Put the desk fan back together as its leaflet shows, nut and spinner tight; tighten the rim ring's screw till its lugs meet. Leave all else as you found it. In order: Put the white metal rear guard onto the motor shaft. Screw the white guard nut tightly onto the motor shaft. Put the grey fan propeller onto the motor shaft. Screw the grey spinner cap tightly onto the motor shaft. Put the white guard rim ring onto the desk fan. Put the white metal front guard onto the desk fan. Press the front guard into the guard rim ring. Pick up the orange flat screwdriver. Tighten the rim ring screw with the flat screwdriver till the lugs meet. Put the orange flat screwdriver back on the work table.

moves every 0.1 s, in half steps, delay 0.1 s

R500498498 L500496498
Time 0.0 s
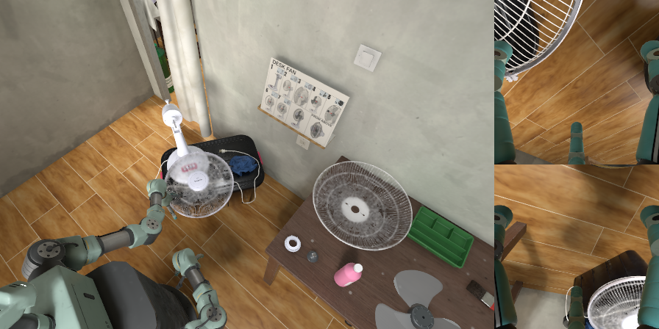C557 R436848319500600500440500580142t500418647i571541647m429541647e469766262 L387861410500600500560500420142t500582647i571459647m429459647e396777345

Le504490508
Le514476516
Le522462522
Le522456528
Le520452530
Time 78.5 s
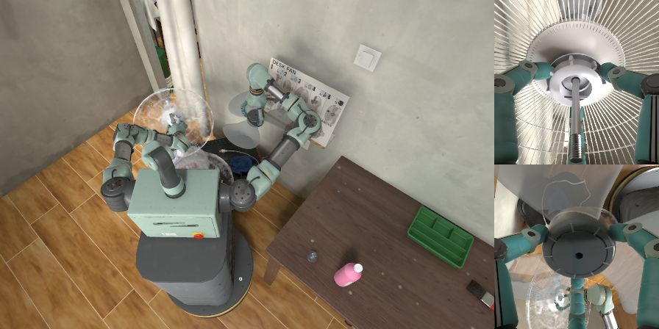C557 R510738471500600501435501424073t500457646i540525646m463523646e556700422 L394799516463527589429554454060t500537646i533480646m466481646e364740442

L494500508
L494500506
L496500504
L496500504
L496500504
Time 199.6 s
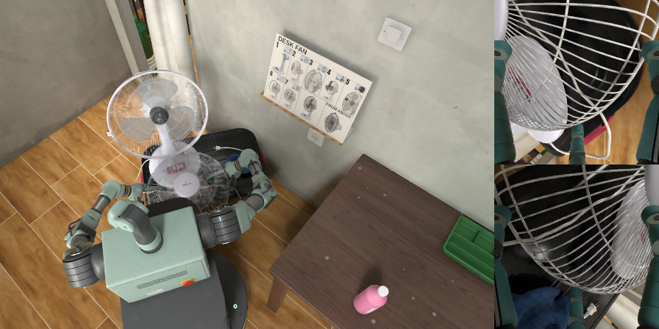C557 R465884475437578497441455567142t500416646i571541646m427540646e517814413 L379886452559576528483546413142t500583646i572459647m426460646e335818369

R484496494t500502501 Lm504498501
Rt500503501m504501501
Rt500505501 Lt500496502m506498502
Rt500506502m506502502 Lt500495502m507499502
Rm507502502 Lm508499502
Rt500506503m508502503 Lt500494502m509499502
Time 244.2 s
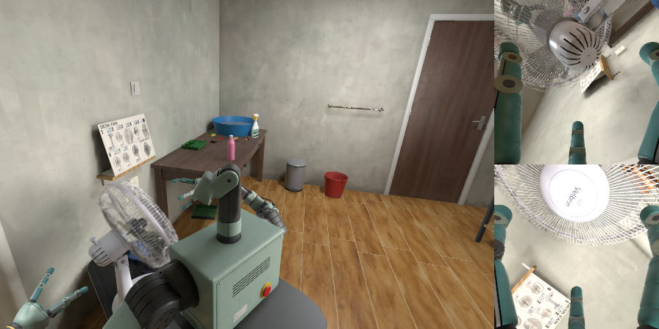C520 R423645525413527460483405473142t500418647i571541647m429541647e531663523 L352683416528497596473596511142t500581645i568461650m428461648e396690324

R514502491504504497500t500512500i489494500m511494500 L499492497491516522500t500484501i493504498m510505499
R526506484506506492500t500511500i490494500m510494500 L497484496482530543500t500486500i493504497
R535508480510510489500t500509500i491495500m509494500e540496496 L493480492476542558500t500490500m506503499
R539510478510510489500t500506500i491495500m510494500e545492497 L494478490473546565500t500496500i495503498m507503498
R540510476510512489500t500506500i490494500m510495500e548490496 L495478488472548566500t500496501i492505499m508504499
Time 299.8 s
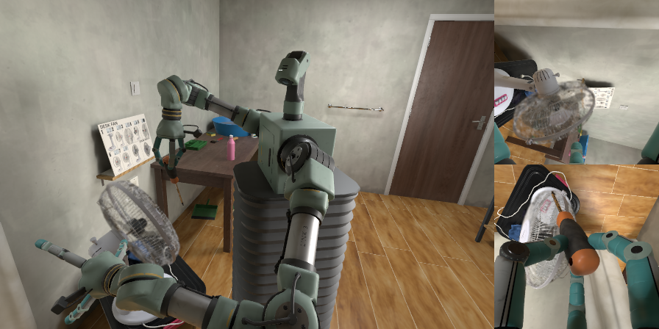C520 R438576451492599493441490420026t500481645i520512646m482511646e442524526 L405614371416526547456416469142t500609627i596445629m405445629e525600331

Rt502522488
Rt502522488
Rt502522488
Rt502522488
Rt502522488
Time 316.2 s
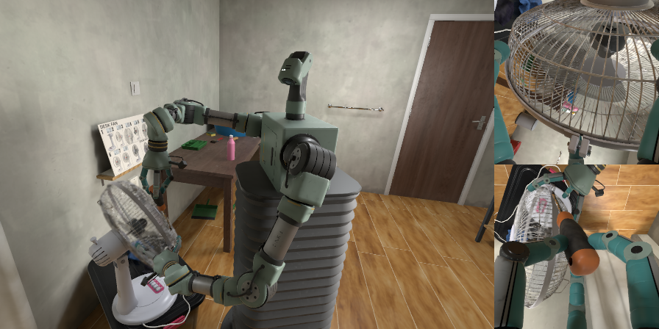C520 R426602444489599496432490428026t500481645i520512646m482511646e437544516 L418674457443522579429438466142t500589642i572458644m420453640e514639386

R488566501504520505500t503521489
R491562500504518505500t503521489
R495554502504514505500t503521489e498540487
R500542504t503521489
R502526505502504501500t503521489
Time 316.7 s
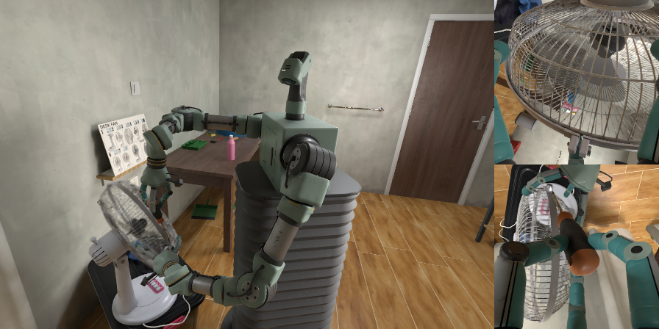C520 R424615444486599501424490436026t500481645i519512646m482511646e436552513 L418674457443522579429438466142t500589642i572458644m420452640e514639386

R504512505500502500500t503521489
Rt503521489
Rt503521489
Rt503521489
Rt503521489
Rt503521489
Rt503521489
Rt503521489
Rt503521489
Rt503521489
Rt503521489
R502498501t503521489
R505502503501500503500t503521489
R508504502t503521489
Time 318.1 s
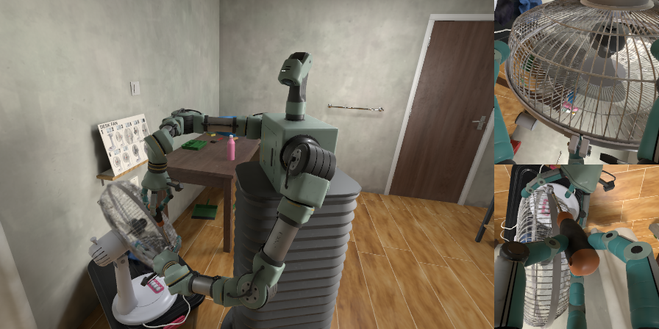C520 R424617444486599501424490436026t500481645i519512646m482511646e436553513 L418674457443522579429438466142t500589642i572458644m420452640e514640386

R508508502501498503500t503521489
R505506503t503521489
Rt503521489
Rt503521489
Rt503521489
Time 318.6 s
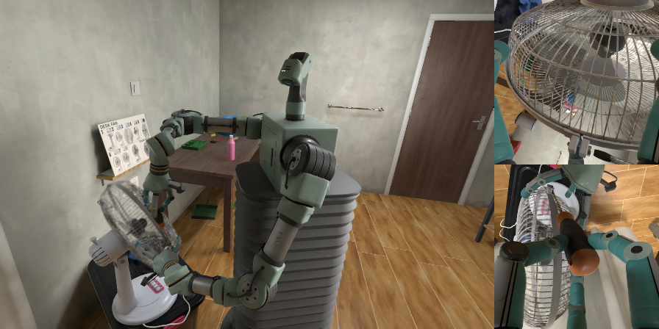C520 R425618445485599501424490436026t500481645i519512646m482511646e436554514 L418674457443522579429438466142t500589642i572458644m420452640e514640386

Rt503521489
Rt503521489
Rt503521489
Rt503521489
Rt503521489m542485467
Rt503521489
Rt503521489
Rt503521489
R502498501t503521489
R502500501500502500500t503521489 Lm507507504
R499500502501502498500t503520489
R501500503t503520489 Lm507507505
R501500503t503521489
Rt503521489
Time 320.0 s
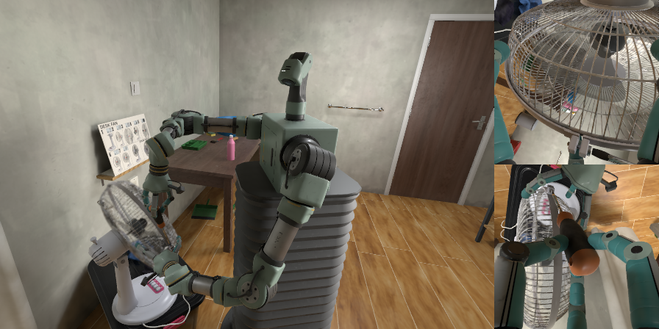C520 R425619445486599502424490436026t500481645i520512646m482511646e436554513 L418674457443522579429438466142t500589642i572458644m420453640e514640386

R503500504t503521489
R504500502t503520489 Lm507507504
R504500502t503520489i456484467
R502500501t503520489
Rt503521489
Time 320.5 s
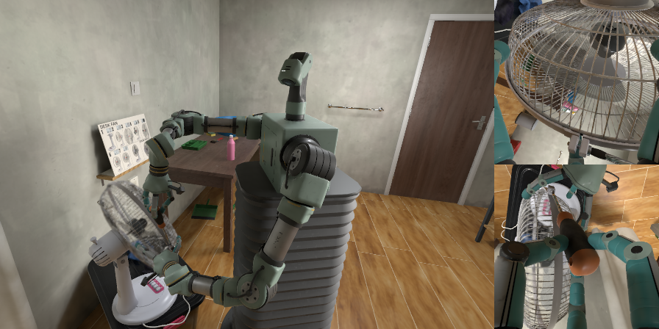C520 R425620445486599502424490436026t500481645i520512646m482511646e436555514 L418674457443522580429438466142t500589642i572458644m421453640e514639386

Rt503520489
Rt503520489
Rt503520489
Rt503520489
Rt503520489
Rt503520489
Rt503520489
Rt503520489
Rt503520489
R503496499501510503500t503520489
R504496497503528506500t503520489
R505494496508546511500t503520489
R506494494510556515500t503520489
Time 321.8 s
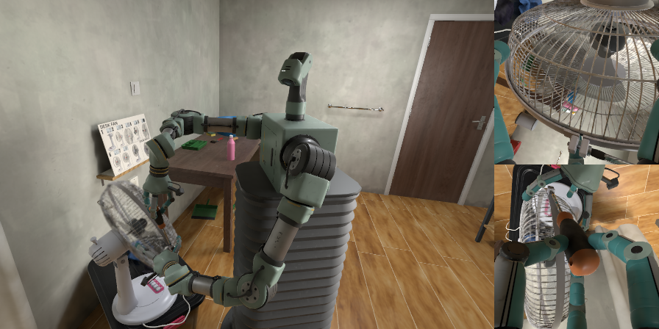C520 R425620445484599506417489446026t500481645i520512646m482511646e436552511 L418674457443522580429438466142t500589642i572458644m421453640e514640386

R506496494510560515500t503520489i456484466
R504496493509562516500t503520489e509468439
R504494493509562516500t503520489
R502494492509562516500t503520489
R501494494510560515500t503520489
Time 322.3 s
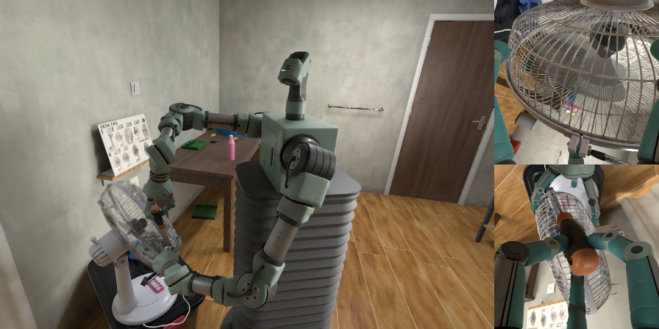C520 R425620444479595522403482485026t500481645i520512646m482512646e438544498 L418674457443522580429438466142t500589642i572458644m421453640e514639386

R501494494510560515500t503520489m542484466
R501494494510560515500t503520489
R499494493511560517500t503521489
R499494493511560517500t503520489
R498494495509560516500t503520489
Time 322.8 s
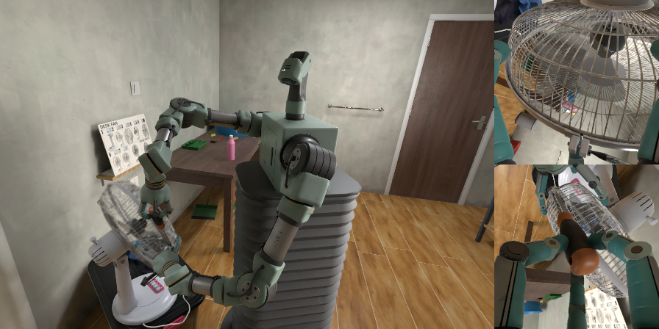C520 R425620443482591538408471525026t500481645i520512646m482511646e443538485 L418674457443522580429438466142t500589642i572458644m421453640e514639386

R498494495509562516500t503520489
R496494495509562516500t503521489
R497494496509550514500t503521489 Lm507505504
R499494497504530509500t503520489
Rt503521489
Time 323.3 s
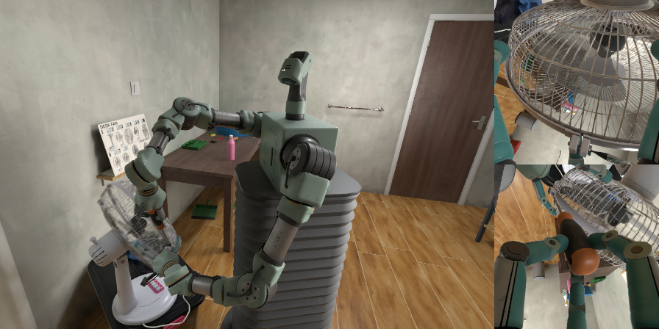C520 R424620442490586549427460555026t500481645i520512646m482511646e448538474 L418674457443522580429438466142t500589642i572458644m421453640e514639386

R502494501499504502500t503521489
Rt503521489
Rt503521489
R502494501500500500500t503521488
Rt503521488
Rt503521489
Rt503521489
Rt503521489
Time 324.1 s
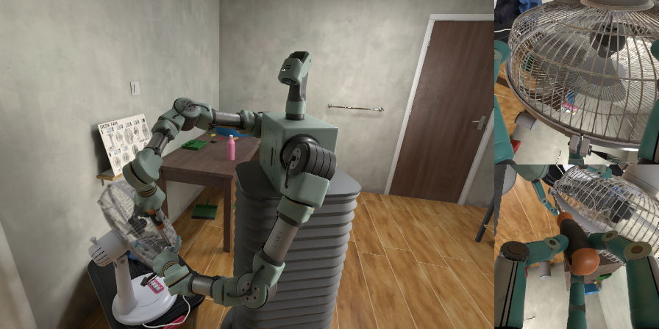C520 R424620442491586550428460556026t500481645i520512646m482511646e448538473 L418674457443522580429438466142t500589642i572458644m421453640e514639386

Rt503521488
R504494502497486496500t503521488e491510513
R505492503493468492500t503521489
R506494506493466492500t503520489
R504494505t503520489
R501492503t503520489
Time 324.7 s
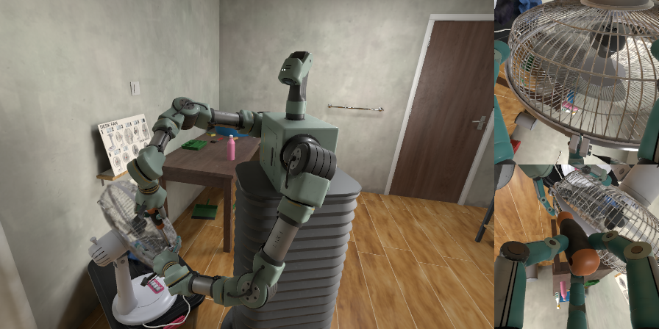C520 R425619442487588545419464546026t500481645i520512646m482511646e446538478 L418674457443522580429438466142t500589642i572458644m421453640e514639386

R500488500498496499500t503520489
R501484503495470493500t503520489
R503480508489434483500t503520489
R504482514484404475500t503520489
R506488514481390472500t503520489
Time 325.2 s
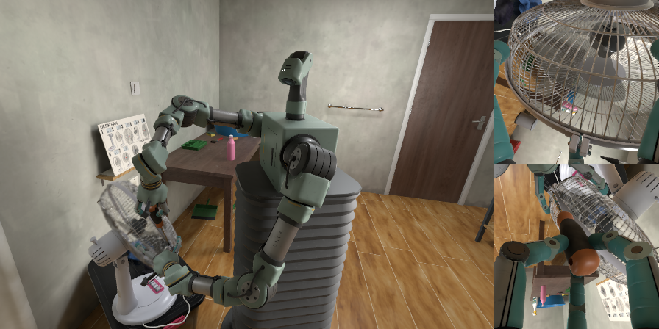C520 R424617442481591536406473521026t500481645i520512646m482511646e443537486 L418674457443522580429438466142t500589642i572458644m421453640e514639386

R504492514478386473500t503520489e461558617
R502492513478386473500t503520489e467572618
R500494513478386473500t503520489e475582611
R497494514480386474500t503520489e484588603
R495496513480386474500t503520489
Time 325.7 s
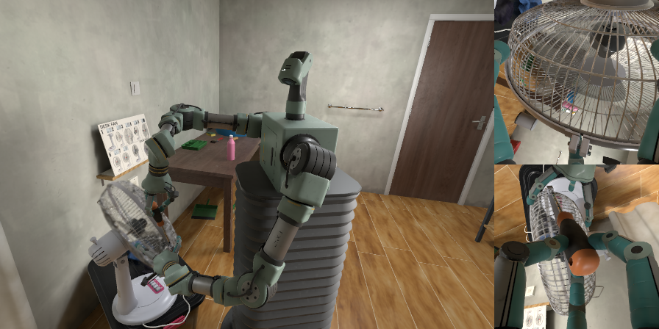C520 R425616443484599505416489446026t500481645i520512646m482511646e436550510 L418674457443522580429438466142t500589642i572458644m421453640e514639386

R494496511481384472500t503520489
R493496510479384471500t503520489
R492498507479384471500t503520489
R492500507478384473500t503520489e505566503
R491500504478384473500t503520489e506556480
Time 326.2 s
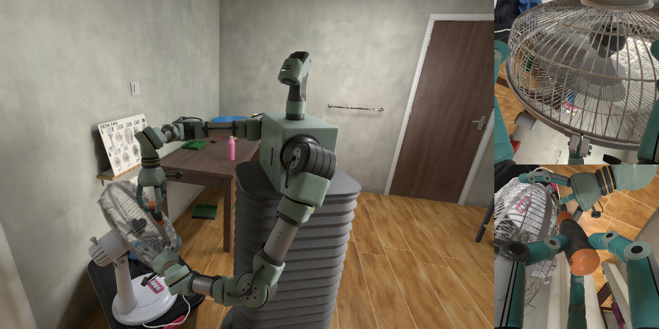C520 R423616445509599487480489403026t500481645i520512646m482511646e436565520 L418674457443522579429438466142t500589642i572458644m421453640e514639386

R492502503478384473500t503520489e505544457
R493504501478384473500t503520489
R495506497478384473500t503520489
R495506497480386474500t503520489
R497504496483414480500t503520489
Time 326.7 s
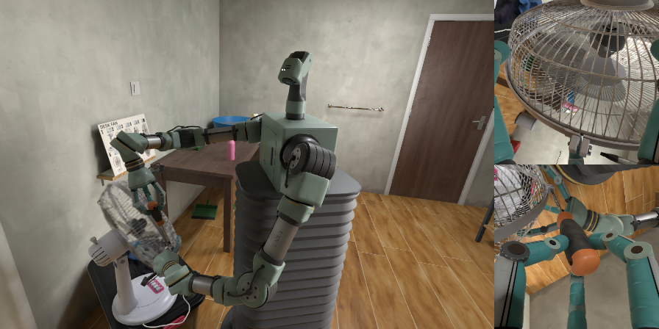C520 R422617445539592493554471421026t500481645i520512646m482511646e437571508 L418674457443522579429438466142t500589642i572458644m421453640e514639386

R500502500490450488500t503520489
R504502502t503520489
Rt503520489
Rt503520489
Rt503520489
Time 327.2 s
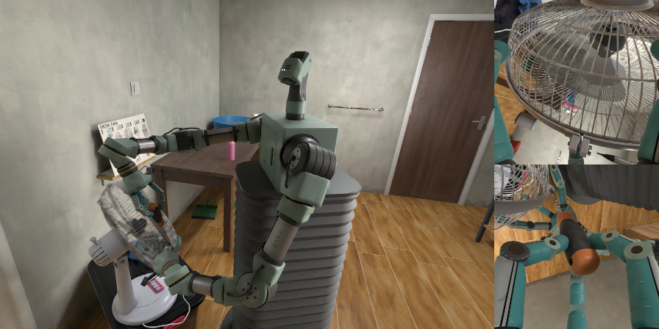C520 R422618445545590498568465436026t500481645i520512646m482511646e438571503 L418674457443522579429438466142t500589642i572458644m421453640e514639386

Rt503520489
Rt503520489
Rt503520489
Rt503520489
Rt503520489
Rt503520489
Rt503520489
Rt503520489
Rt503520489i456485466
Rt503520489
Rt503520489
Rt503520489
Rt503520489
Rt503520489
Rt503520489
Rt503520489
Rt503520489
Rt503520489
Rt503520489
Rt503520489
Rt503520489
Rt503520489
Rt503520489
Rt503520489
Rt503520489
Rt503520489
Rt503520489
Rt503520489
R500498504t503520489
R499500506498500499500t503520489
R498500508t503520489
R501502507t503520489
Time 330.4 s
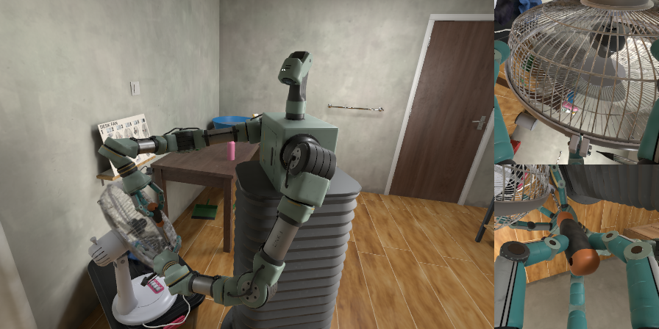C520 R422618445545589498568464436026t500481645i519512646m482511646e438571503 L418674457443522579429438466142t500589642i572458644m421453640e514639386

R503500504498502499500t503520489
Rt503520489
Rt503520489
Rt503520489
Rt503520489
Rt503520489
Rt503520489
Rt503520489
Rt503520489
Rt503520489
Rt503520489
Rt503520489
R503498504t503520489
R504500505t503520489
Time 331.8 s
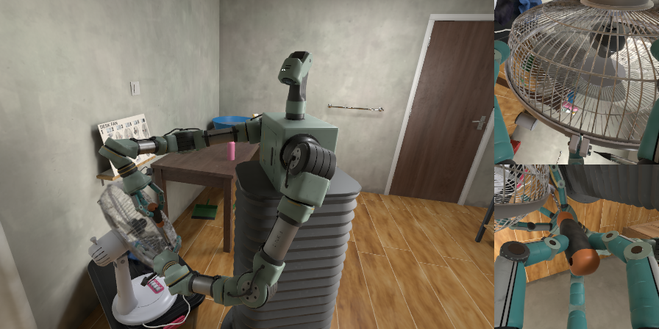C520 R422619445545589497567463436026t500481645i519512646m482511646e438572504 L418674457443522579429438466142t500589642i572458644m421453640e514639386

Rt503520489
R504500505t503520489
R504500502t503520489
R504500502t503520489
R504500502t503520489
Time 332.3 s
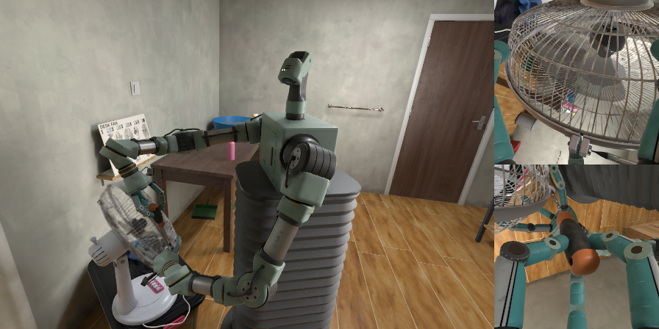C520 R422619446545589497567463435026t500481645i519512646m482511646e438573504 L418674457443522579429438466142t500589642i572458644m421453640e514639386

Rt503520489
Rt503520489
Rt503520489
Rt503520489
Rt503520489
Rt503520489
Rt503520489
Rt503520489
Rt503520489
Rt503520489
Rt503520489
Rt503520489
R504498502503512504500t503520489
R505498503507532508500t503520489
R507498504510550512500t503520489e499514540
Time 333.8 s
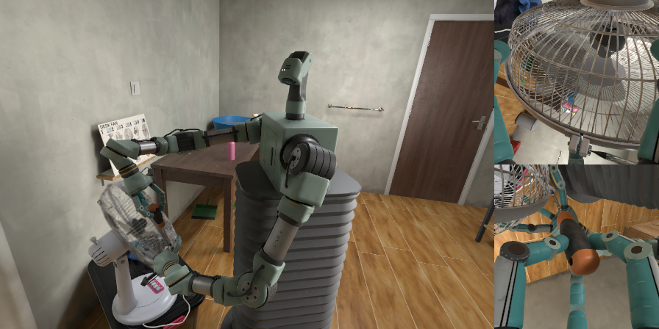C520 R422620446543590495564466431026t500481645i519512646m482511646e438573506 L418674457443522579429438466142t500589642i572458644m421453640e514639386

R507496504510558515500t503520489
R508496502510560515500t503520489 Lm507506504
R508494502510560515500t503520489
R508494502510560515500t503520489
R508494502510560515500t503520489
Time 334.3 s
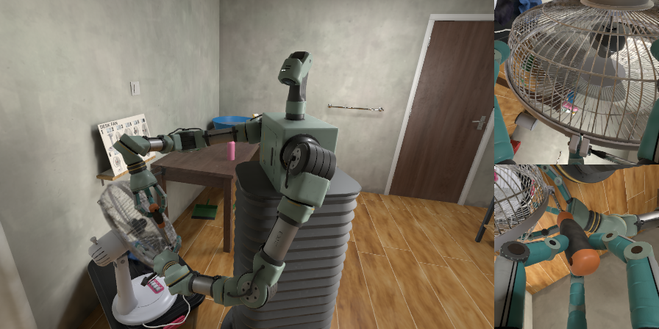C520 R423620446529595487532477408026t500481645i519512646m482512646e438574516 L418674457443522579429438466142t500589642i572458644m421453640e514639386

R507494499510560515500t503520489
R507494499510562515500t503520489
R508494497510560515500t503520489
R508494497510560515500t503520489
R508494497510560515500t503520489e498484504
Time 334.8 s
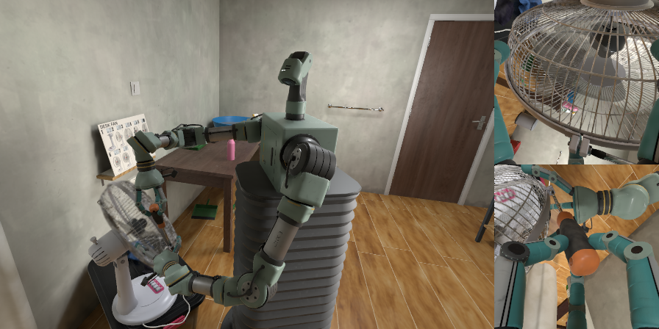C520 R424620446513598485492486401026t500481645i519512646m482511646e437570521 L418674457443522579429438466142t500589642i572458644m421453640e514639386

R508494497510562515500t503520489
R508494497510562515500t503520489
R506494497510562515500t503520489
R506494497510560515500t503520489
R506494497509560516500t503520489
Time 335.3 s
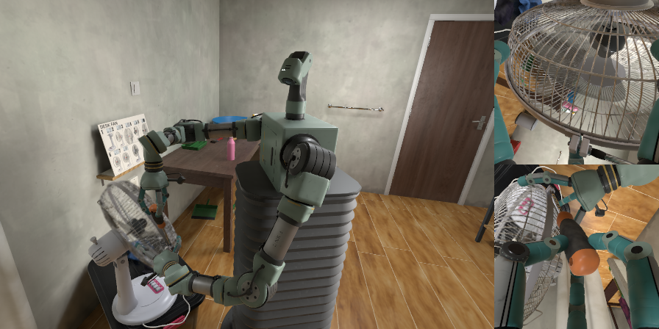C520 R425619445497600491452491413026t500481645i520512646m482512646e436564520 L418674457443522579429438466142t500589642i572458644m421453640e514639386

R506494497509560516500t503520489
R506494497510560515500t503520489
R505496496510562515500t503520489
R505496496510562515500t503520489
R505496496509562516500t503520489e503460452
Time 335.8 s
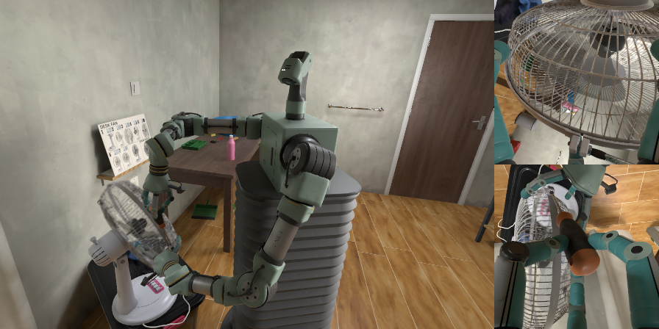C520 R425620445485599503420489441026t500481645i520512646m482512646e436555513 L418674457443522579429438466142t500589642i572458644m421453640e514639386

R505494496510560515500t503520489
R503496495510560515500t503520489
R503496495510560515500t503520489
R503496495509562516500t503520489
R503496495509562516500t503520489e514470439
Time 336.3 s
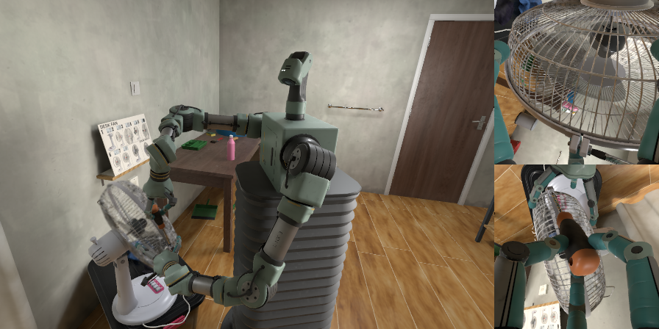C520 R425620444479596519404483478026t500481645i520512646m482512646e438546501 L418674457443522579429438466142t500589642i572458644m421453640e514639386

R500496496510560515500t503520489
R500496496512560515500t503520489
R500496496512560515500t503520489
R500496496511560517500t503520489
R499496497509560516500t503520489
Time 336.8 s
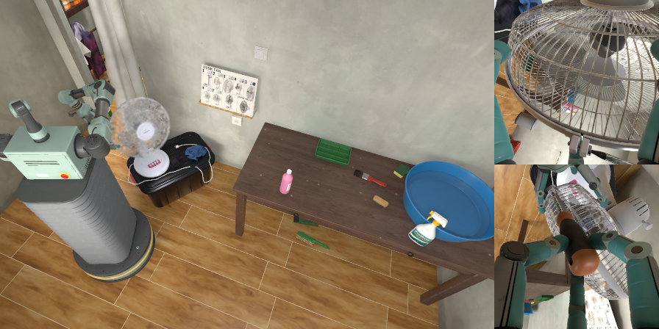C553 R274847595538591514532473591026t500481645i520512646m482511646e315768573 L289902600587522545476438575142t500589642i572458644m421453640e205867515

R497496501515560488500t503520489
R497496503513560488500t503520489
R497496503513560488500t503520489
R497496501510546491500t503520489
R500496500506528494500t503520489
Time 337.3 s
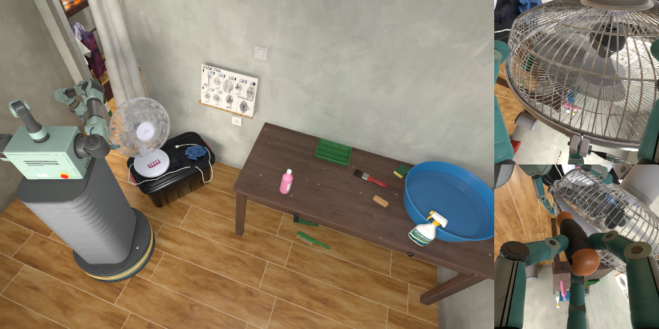C553 R273847596549587504561462570026t500481645i519512646m482511646e305766570 L289902600587522545476438575142t500589642i572458644m421453640e205867515

Rt503520489
Rt503520489
Rt503520489
Rt503520489
Rt503520489
Rt503520489
Rt503520489
Rt503520489
Rt503520489
R501494496499494502500t503520489e507508505
R503494497496478505500t503520489e524506509
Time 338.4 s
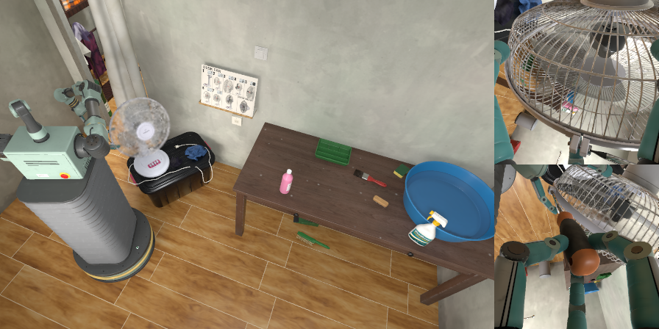C553 R273847596551586502565460564026t500481645i519512646m482511646e302766569 L289902600587522545476438575142t500589642i572458644m421453640e205866515

R504494495493466508500t503520489
R504494495494472506500t503520489
R503492497496484505500t503520489
R501490498499494502500t503520489
R500486500499488504500t503520489
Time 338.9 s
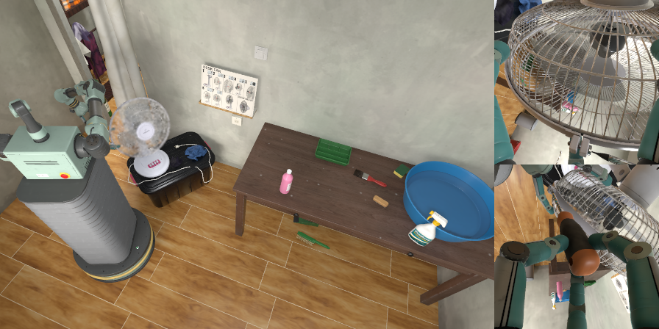C553 R273846596547588507556464575026t500481645i519512646m482511646e307766570 L289902600587522545476438575142t500589642i572458644m421453640e205866515

R501482498490456509500t503520489
R506480496483422517500t503520489
R510484495477398522500t503520489e608530524
R513488494477388523500t503520489e619552524
R512492496476386525500t503520489
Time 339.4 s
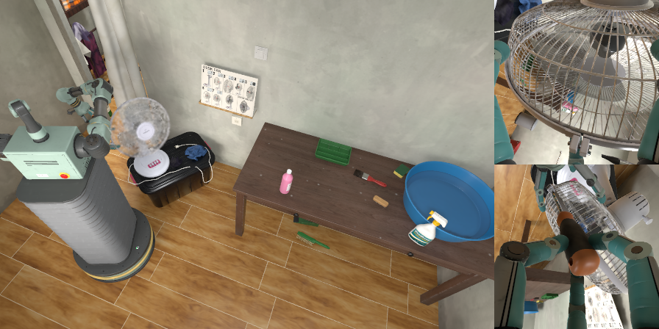C553 R273844596530594517514478597026t500481645i519512646m482511646e322768574 L289902600587522545476438575142t500589642i572458644m421453640e205866515

R511494498476386525500t503520489
R513494500476386525500t503520489
R512496502476384525500t503520489
R512496502476384525500t503520489e577592492
R511496504476384525500t503520489e557592489
